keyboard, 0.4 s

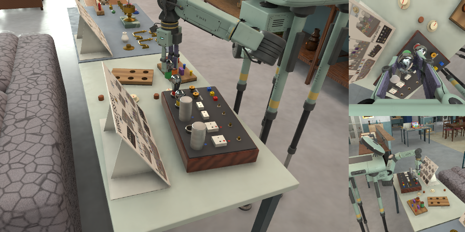R -6 489 985, 0 100 1, 60 -1 80, 41. Base. Camera 727, 2 60 80, 100 -3 0

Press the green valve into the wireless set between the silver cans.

> d45 s99 x10
